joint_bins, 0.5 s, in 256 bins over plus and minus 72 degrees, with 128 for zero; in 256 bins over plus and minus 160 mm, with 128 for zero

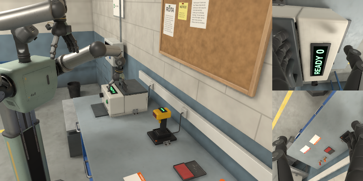R joints 159 11 -124 79 74 115 -144, 360 -15 618, 0 0 -100, 0 100 0, 126, tips 0 -75 145, 23 74 147, 0 74 147, -23 74 147. L joints 115 -5 100 113 70 28 -155, 351 518 213, -14 0 -99, -70 -70 10, 112, tips 0 66 145, 23 -65 146, 0 -64 146, -23 -64 147. Torso joints 808. Camera 1097 -806 858, -37 84 -40, 91 41 1

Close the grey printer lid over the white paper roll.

127 128 128 127 128 128 127 255 128 128 128 128 128 128 128 128 128 128 128 128 127 129 129 127 128 127 129 227 128 128 128 128 128 128 128 128 128 128 128 128 128
